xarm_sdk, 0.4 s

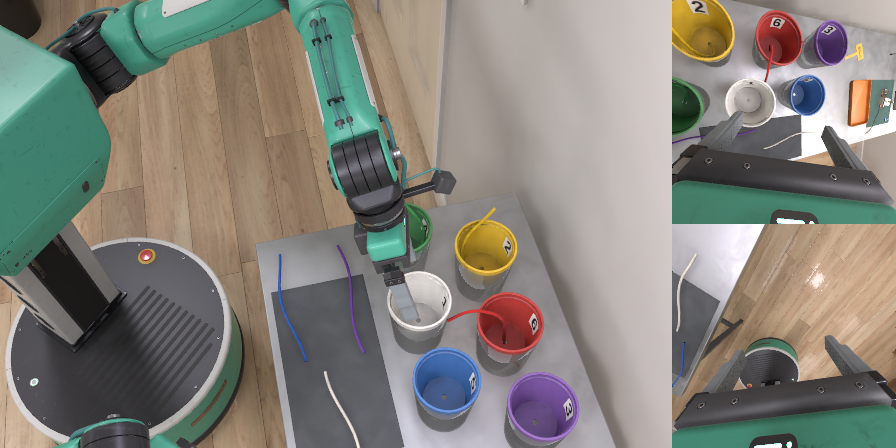R 644 -257 994, 0 0 -100, 0 -100 0, 110. L 749 165 1035, 41 -13 -90, 50 -80 34, 110. Camera 1005 -273 1996, -35 41 -84, 83 56 -7
right.set_servo_cartesian([643.6, -256.8, 994.2, 180.0, 0.1, 0.0])
right.set_gripper_position(850)
left.set_servo_cartesian([748.7, 165.4, 1034.6, 159.5, -15.2, 37.8])
left.set_gripper_position(850)

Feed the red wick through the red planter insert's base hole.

right.set_servo_cartesian([643.6, -256.9, 994.2, 180.0, 0.0, 0.0])
left.set_servo_cartesian([695.8, 103.4, 1002.1, 164.9, -23.1, 38.4])
